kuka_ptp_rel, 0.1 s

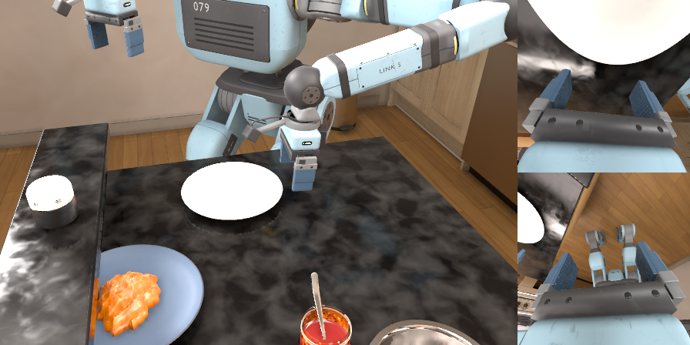R joints 100 17 -83 100 -79 98 -96, 511 1 245, 0 0 -100, 0 -100 0, 94. L joints 110 73 -123 121 88 -71 -1, 469 407 46, 4 -5 -100, -74 -67 0, 94. Torso joints 286. Camera 1165 759 536, -71 -45 -54, -53 85 -1

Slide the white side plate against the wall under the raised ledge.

R: PTP_REL {A1 0.01, A2 0.06, A3 0.03, A4 0.11, A5 0.01, A6 -0.01, A7 0.05}
L: PTP_REL {A1 -0.91, A2 -1.17, A3 -0.02, A4 -0.59, A5 -0.37, A6 0.94, A7 0.66}
